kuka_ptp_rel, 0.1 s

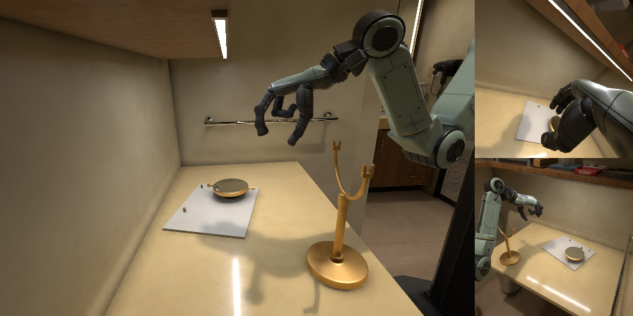R joints -9 28 114 -34 -100 33, 696 -6 297, 24 -8 -97, 73 -64 23, 54, tips 19 20 149, 31 93 150, 8 93 150, -13 48 79. Torso joints 668. Base. Camera 884 500 426, -17 -93 -33, -98 19 -4

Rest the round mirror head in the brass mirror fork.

PTP_REL {A1 1.86, A2 0.00, A3 -2.24, A4 0.33, A5 1.15, A6 2.08}
GRIP(73.1)
SET_thumb({thumb_x 0.0, thumb_y -3.5, thumb_z 0.0})
SET_index({index_x 0.0, index_y 3.6, index_z 0.0})
SET_middle({middle_x 0.0, middle_y 3.7, middle_z 0.0})
